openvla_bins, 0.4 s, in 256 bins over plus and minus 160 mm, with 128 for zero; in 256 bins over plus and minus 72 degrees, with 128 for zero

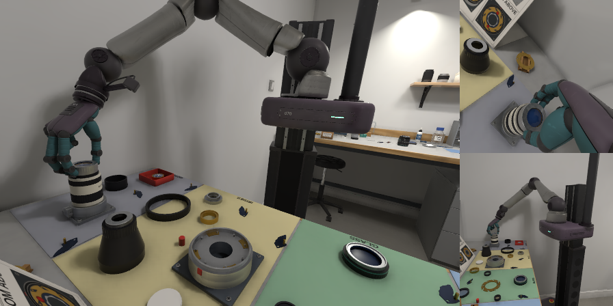R -324 26 454, -2 93 36, -32 33 -89, 43, tips 15 18 124, 25 76 125, 7 76 125, -10 42 56, -22 42 51. Base. Camera 281, 6 -96 -26

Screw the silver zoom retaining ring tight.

128 129 129 123 196 146 77 128 128 128 128 128 128 128 128 128 128 128 128 128 128 128 128 128 128
